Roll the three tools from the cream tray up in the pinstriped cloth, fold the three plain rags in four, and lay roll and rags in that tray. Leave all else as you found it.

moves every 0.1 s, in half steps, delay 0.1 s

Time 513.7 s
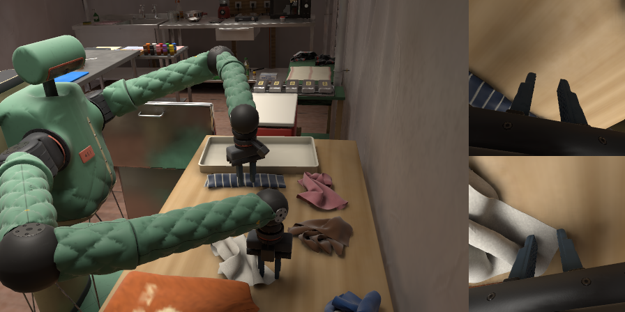C527 R517686437500600500598500481028e407610377 L504658510500600500409500458031e480587633

hold
R499500502
R499502502
hold
hold
hold
R497502503500500500494
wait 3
R496502502
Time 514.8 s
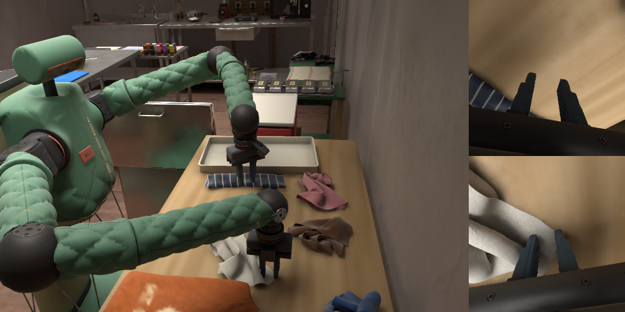C527 R517686437500600500598500481023e407610377 L504658510500600500409500458031e480587633

hold
R496502502500500500495
hold
hold
hold
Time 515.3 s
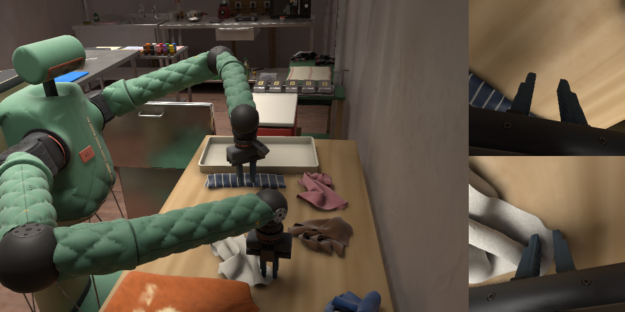C527 R517686437500600500598500481018e407610377 L504658510500600500409500458031e480587633

R496502502499500502496
hold
R496502502
R496502502500500500500
R496502502500500500496
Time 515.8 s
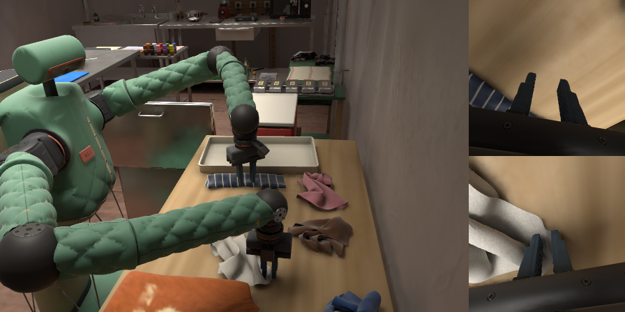C527 R517686437500600500598500481014e407610377 L504658510500600500409500458031e480587633

hold
R496502502
hold
R496502502
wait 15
R496504502
hold
R496502502
hold
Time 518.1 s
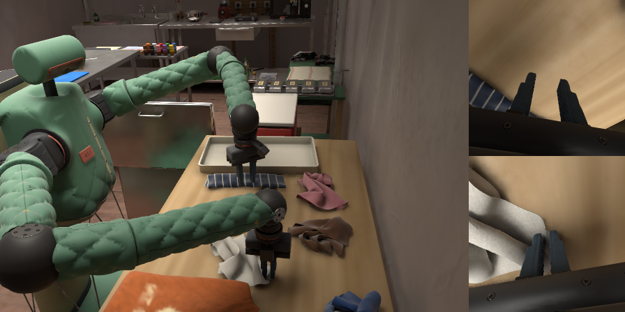C527 R516686437500600500598500481010e406610377 L504658510500600500409500458031e480587633

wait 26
R496502502500500500497
hold
hold
hold
R497502503499500502495
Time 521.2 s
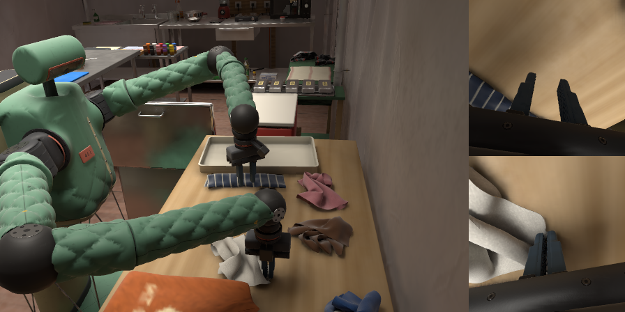C527 R516686437500600500598500481004e406610377 L504658510500600500409500458031e480587633

R496502502
hold
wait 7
R499500502 L494496495500496500500
R499496502 L490496484500492500497
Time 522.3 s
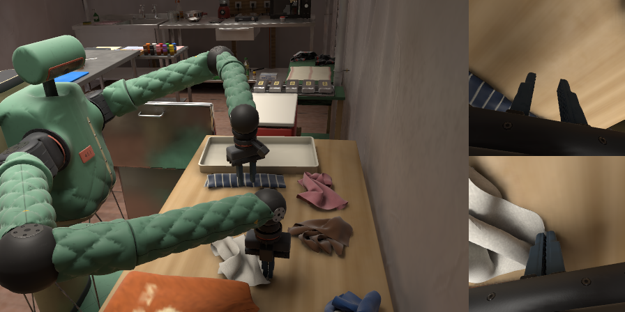C527 R516686437500600500598500481002e406610377 L504658510500600500409500458031e480587633

R502488501 L483496467500486500500
R504480501 L477496455500480500500
R506474502 L469494443498474499500
R509474502 L469494438498470499500
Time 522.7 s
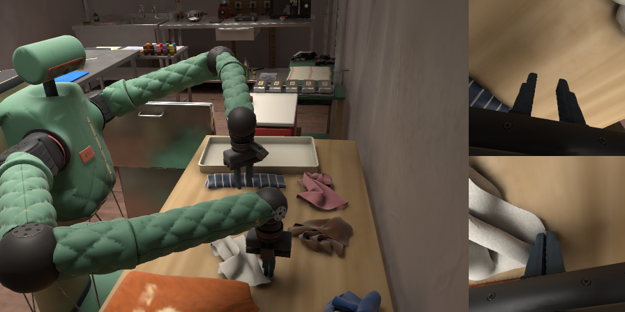C527 R517685437500600500598500481002e407609377 L501658503500600501414500449028e480586627

R512474502 L467496436500470500500
R514476502500502500500 L467498436500468500500
R517480501500504500500 L470498439498466499500
R520480504500504500500 L472498440498466499500e495496431
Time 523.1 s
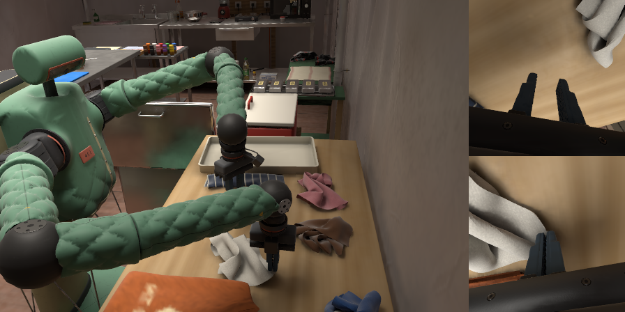C527 R520679437500600500598500480002e409608379 L494658487500600501430500428028e480584610

R525480505500504500500 L469498440500466500500e493496427
R527480505500504500500 L469498440500466500500e492500428
R530482504500504500500 L471500442497466500500
R532484506498504499500e536496525 L472500446498468499500
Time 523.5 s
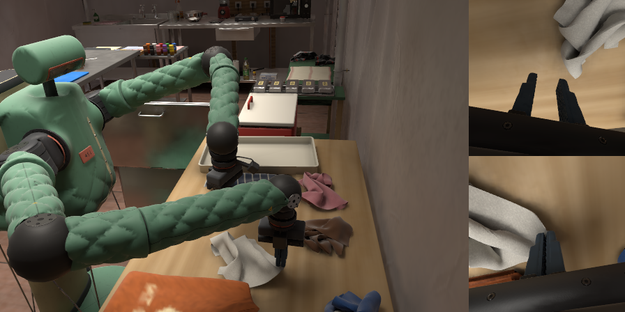C527 R526676437499600500597501477002e414606382 L488658474500600501451500413028e477581597

R533486507498504499500e538494526 L476498451500470500500
R529486506 L478498458500474500500
R520490504501502498500 L485500472498482499500
R512494505 L488500483498490499500
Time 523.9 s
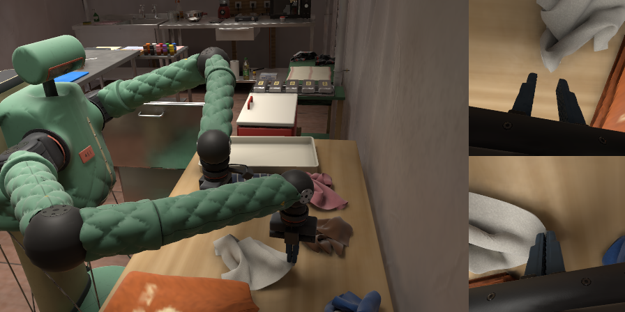C527 R533674438500600500597500475002e418605385 L483659463500600501471501404028e475579587

L495498493500494500500
R500496503 L497496500
hold
hold
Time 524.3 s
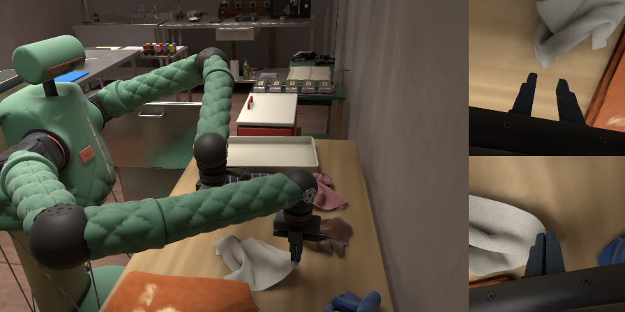C527 R534674438500600500597500474002e419605386 L482659462500600501474501403028e475579586

R497490503 L498496512498504499500
R496482505 L499494526500508500500
R492468509 L500488547500514500500
R490454515499500502500 L499484564499522502500
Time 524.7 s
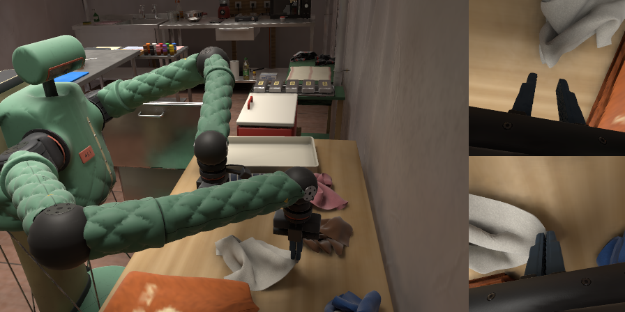C527 R534671439500600501597500474002e418604386 L483658467500600500468501405028e476578591

R487444518e511484512 L500482578499528502500
R486436523e508476512 L501482587500530500500
R484434526500502500500 L502482585500532500500
R481432529 L504484579500532500500
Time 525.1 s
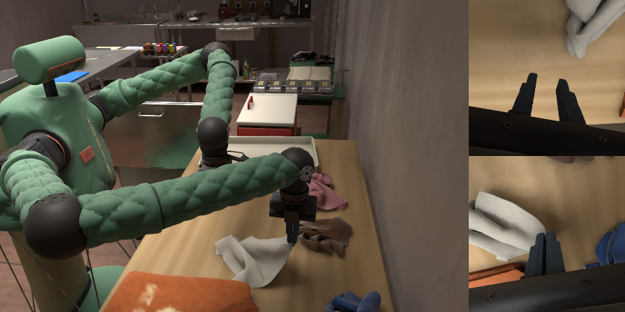C527 R531658443500600500596500474002e418598386 L483655484500600499448500414028e478578609

R480430530 L506486578500532500500
R479428535e511476515 L507486573500532500500
R475426542e510470516 L508486569500534500500
R473422545e510472516 L508488569500536500500
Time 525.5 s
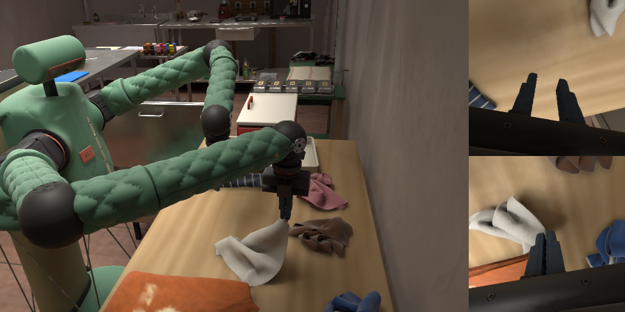C527 R527643450500600500596500474002e417592388 L485653499500600499429499430028e478580625

R472422547e512474517 L509488567500534500500
R470420548e510470519 L510488566500534500500
R470420548 L508488562500534500500
R470422545 L509488557501534498500
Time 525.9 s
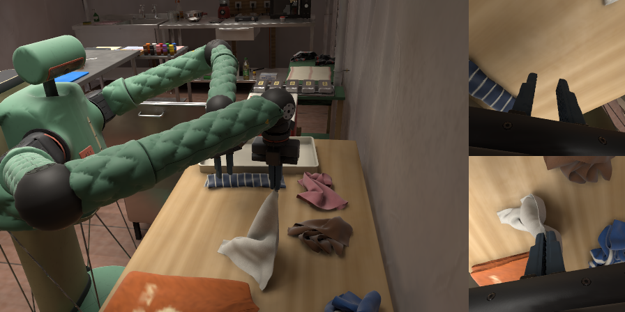C527 R521627460500600500596500473002e416585390 L488651513500600499413499451028e477582640

R470424543 L509488557503534500500e495514543
R472426539 L511490556502534501500e495514543
R472426537 L509490555500534500500
R473426535e511470522 L508490553500534500500
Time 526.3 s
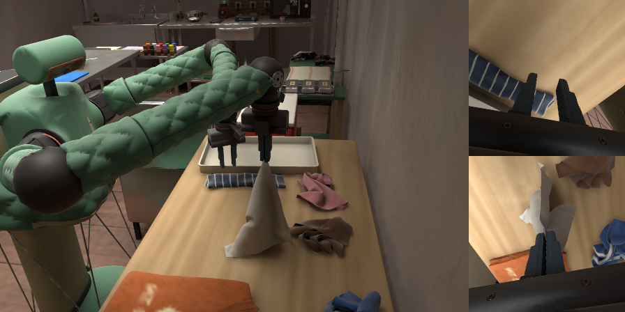C527 R515611468500600500596500473002e416578393 L490649525500600499403500475028e475584651

R473428535e509468523 L509492552500534500500
R473428532e509470523 L510492547500534500500
R475436526e511478522 L508492540500530500500
R479446522e512482520 L507492535500526500500
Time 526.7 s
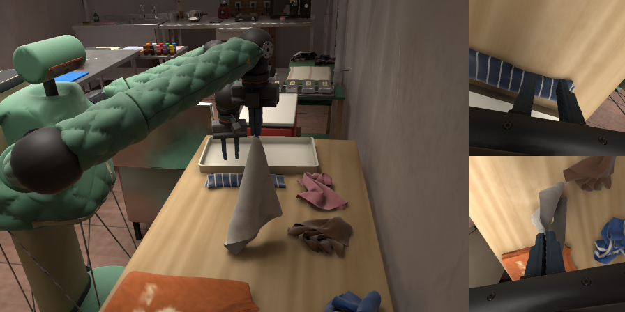C527 R511598474500600500596500473002e416572395 L492648534500600499400500497028e473586658

R483460517 L505494525500518500500
R490474512 L502494517500510500500
L499496507501506498500
R497494503
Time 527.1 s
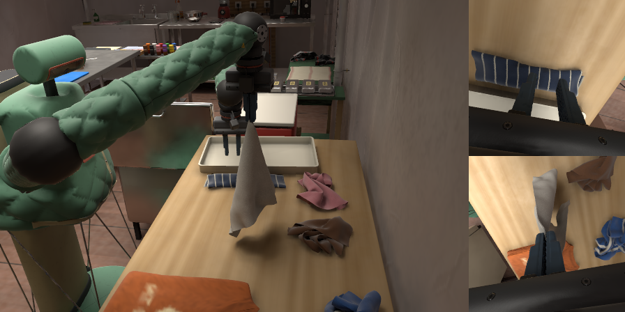C527 R508591477500600500596500473002e415569397 L493647539500600499400500509028e472588663

L497498500500500500500
hold
hold
hold
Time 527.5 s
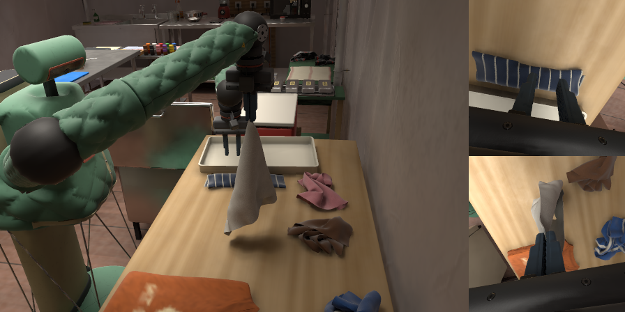C527 R508591477500600500596500473002e415569398 L493647538500600500400500509028e472588663

hold
hold
hold
hold
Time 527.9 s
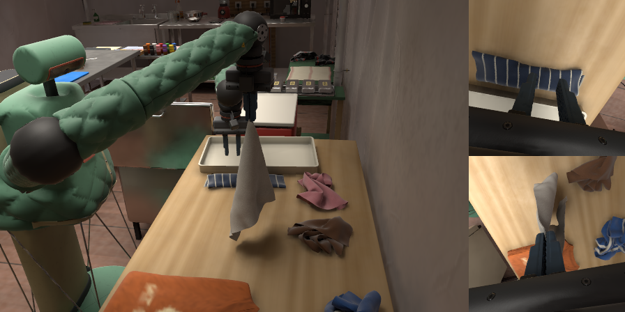C527 R508591477500600500596500473002e415569398 L493647538500600500400500509028e472588663

hold
hold
hold
hold
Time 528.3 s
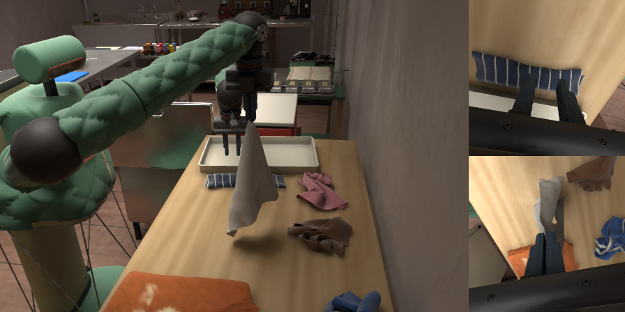C527 R508591477500600500596500473002e415569398 L493647538500600500400500509028e472588663

hold
hold
hold
hold
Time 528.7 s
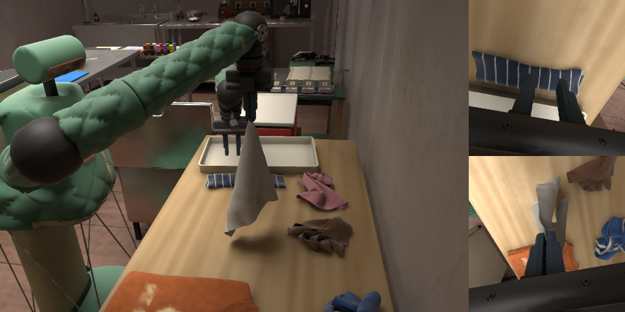C527 R508591477500600500596500473002e415569398 L493647538500600500400500509028e472588663

hold
hold
hold
hold
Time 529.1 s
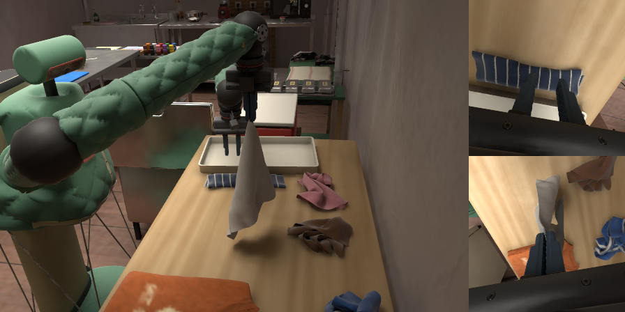C527 R508591477500600500596500473002e415569398 L493647538500600500400500509028e472588663

hold
hold
hold
hold
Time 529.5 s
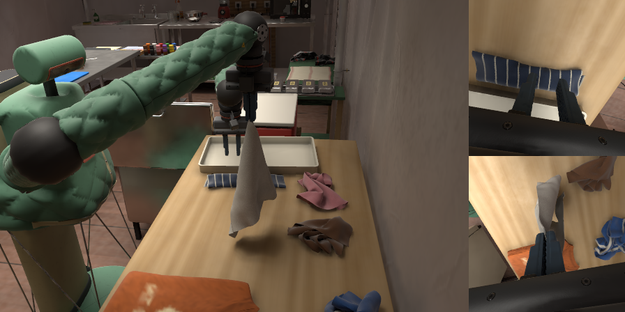C527 R508591477500600500596500473002e415569398 L493647538500600500400500509028e472588663

hold
hold
hold
hold
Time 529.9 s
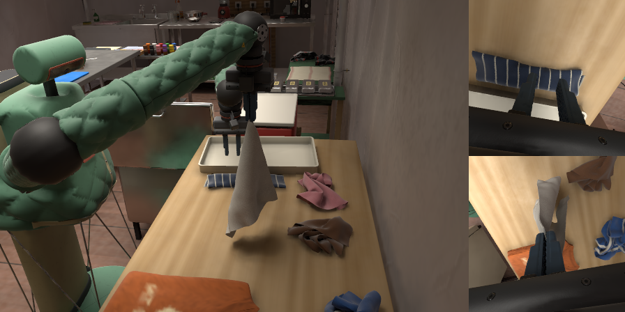C527 R508591477500600500596500473002e415569398 L493647538500600500400500509028e472588663

hold
hold
hold
hold
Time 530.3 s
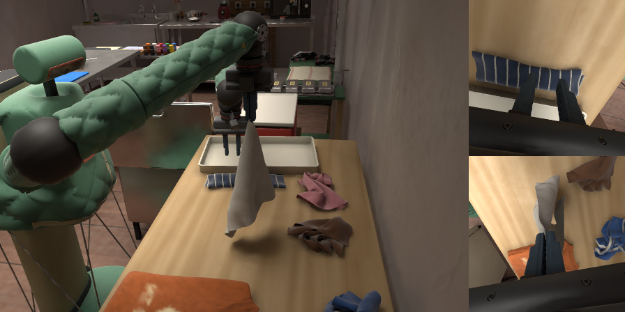C527 R508591477500600500596500473002e415569398 L493647538500600500400500509028e472588663

hold
hold
hold
hold
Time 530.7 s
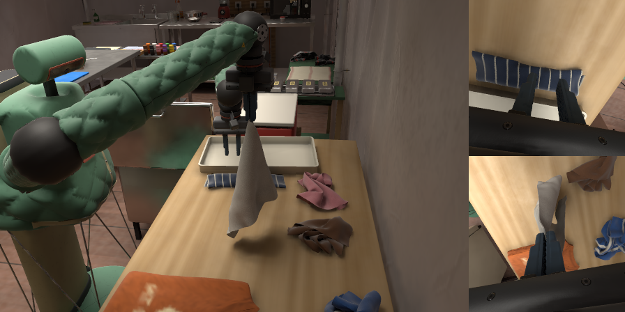C527 R508591477500600500596500473002e415569398 L493647538500600500400500509028e472588663

hold
hold
hold
hold
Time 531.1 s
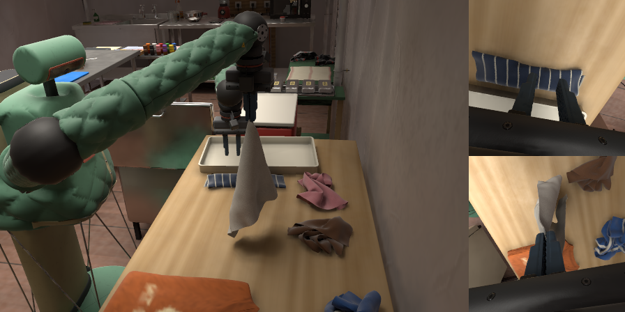C527 R508591477500600500596500473002e415569398 L493647538500600500400500509028e472588663

hold
hold
hold
hold
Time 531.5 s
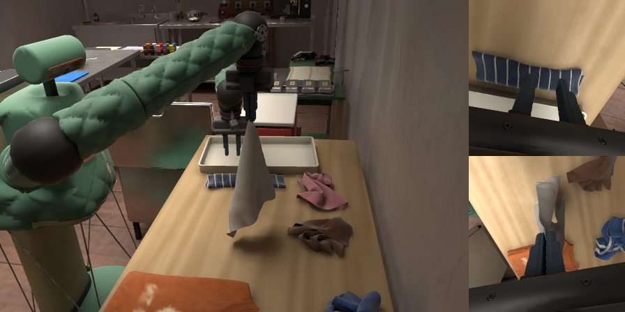C527 R508591477500600500596500473002e415569398 L493647538500600500400500509028e472588663

hold
hold
hold
hold
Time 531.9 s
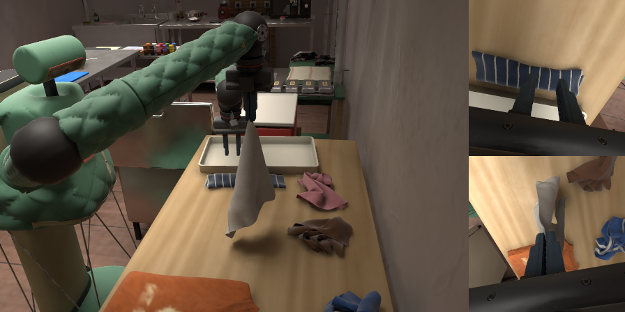C527 R508591477500600500596500473002e415569398 L493647538500600500400500509028e472588663

hold
hold
hold
hold
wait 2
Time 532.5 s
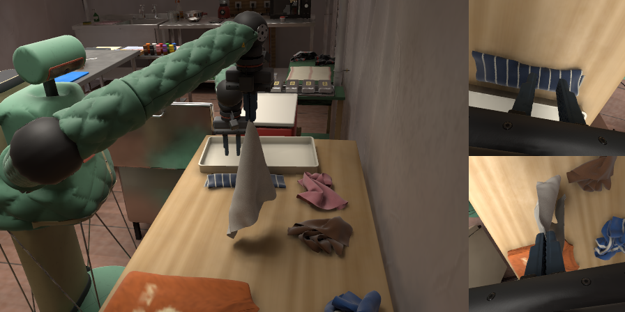C527 R508591477500600500596500473002e415569398 L493647538500600500400500509028e472588663

hold
hold
hold
hold
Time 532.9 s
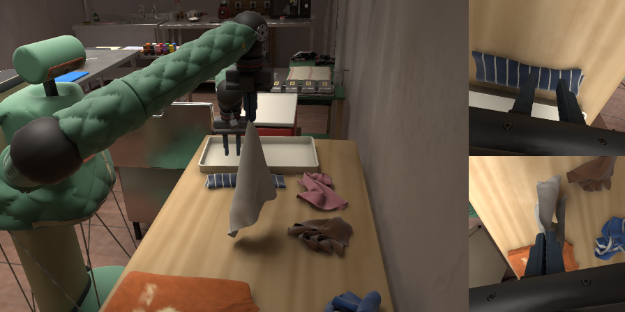C527 R508591477500600500596500473002e415569398 L493647538500600500400500509028e472588663

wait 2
L498496499498498499500
L498496493494494498500
L497496485488488495500
L497498479485484493503
L497496472482480490500
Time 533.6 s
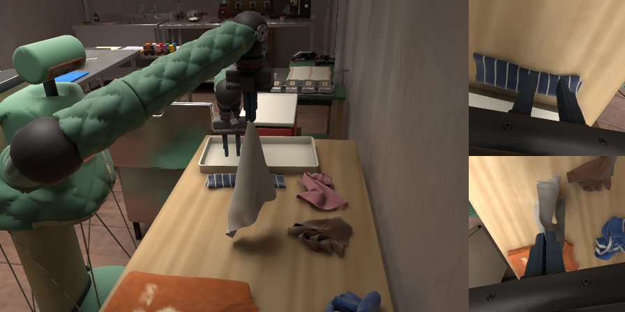C527 R508591477500600500596500473002e415569398 L493647535504600493400504501028e472588664

L498496467479478491500
L498496465478478489500
R497496503 L498496465476478488500
L497494466478478489500e503506500
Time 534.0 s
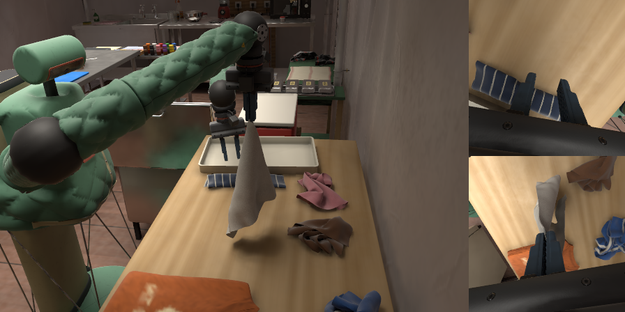C527 R508591477500600500596500473002e415569398 L493647527514597478402510483031e472590664

L498494467476476491500
L498494467476476491503
L498494467478478489500
L500492466478476489500
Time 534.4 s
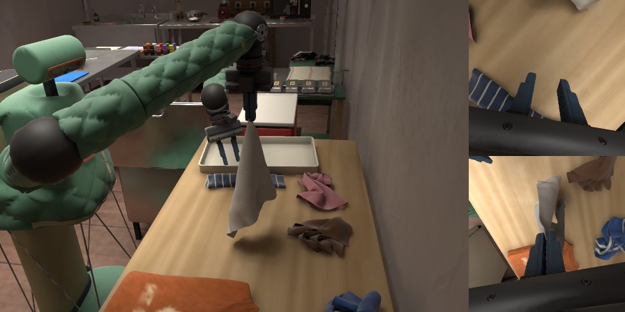C527 R508591477500600500596500473002e415568398 L493646520525591466407513465034e472590664

L498494467478476489500
L498494467478478489500
L497492469478478489503
L499492470478478489500
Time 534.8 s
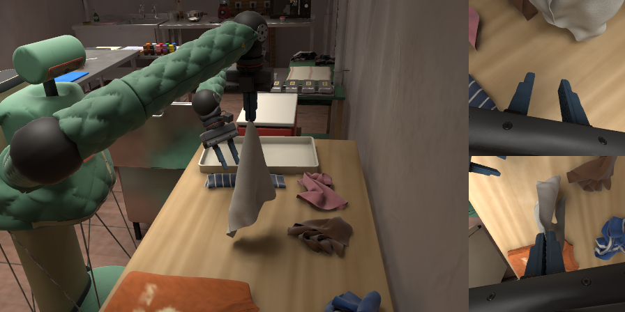C527 R508591477500600500596500473002e415568398 L493645512538582458416512447037e474591661

L500492469478476489500e514516477
L500492469478476489500e515516473
L498492467478476489500
L499494470478478489500
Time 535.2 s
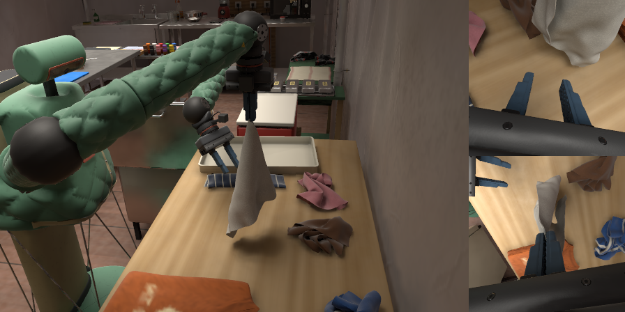C527 R508591477500600500596500473002e415568398 L494644506551573454426509433037e476593657

L497492472478478489503
L498492475481480489500
L499494479484482492500
L499494486488486493500
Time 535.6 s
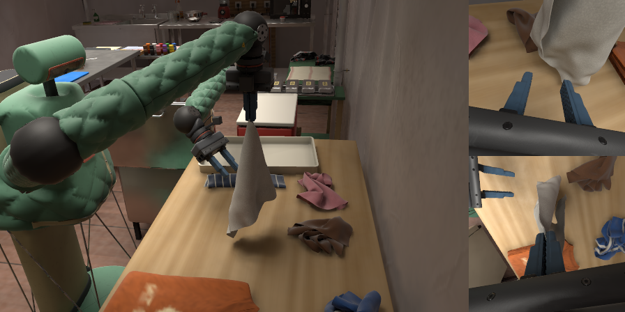C527 R508591477500600500596500473002e416568398 L494643499564560452439502421040e480599648

L498496493493492496500e506510484
L497496497496496499500
hold
hold
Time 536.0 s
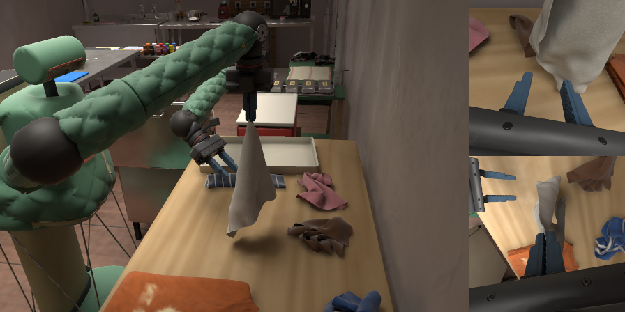C527 R508591477500600500596500473002e415568398 L494643498567558453443500418040e480599646

hold
hold
L499498502
hold
L499498502
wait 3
L502500501
L506502499501500498497
L513504497
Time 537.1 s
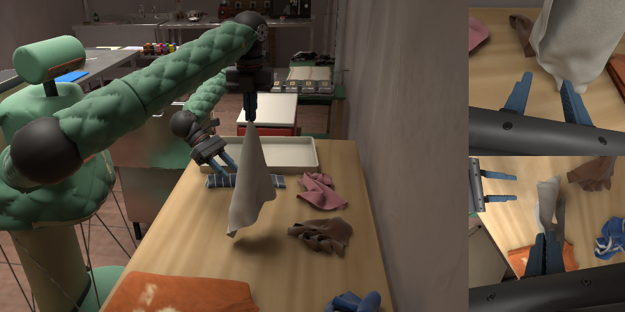C527 R508591477500600500596500473002e415569398 L495643497567558453443500418040e481600646

L519508495
L525512495
L528514492498500499495
L529514490e506520492
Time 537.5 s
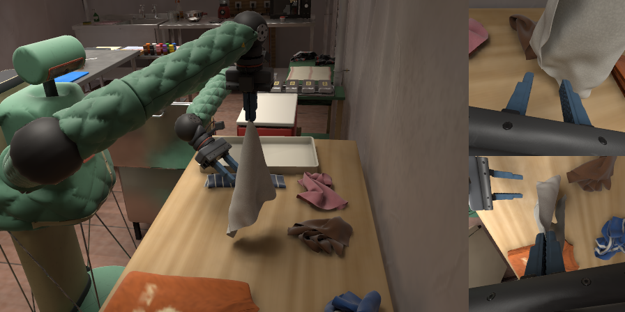C527 R508591477500600500596500473002e416568398 L499646496567558453443501418032e481603645

L527516489e506518490
L526516488
L525518489
L522514489500502500500
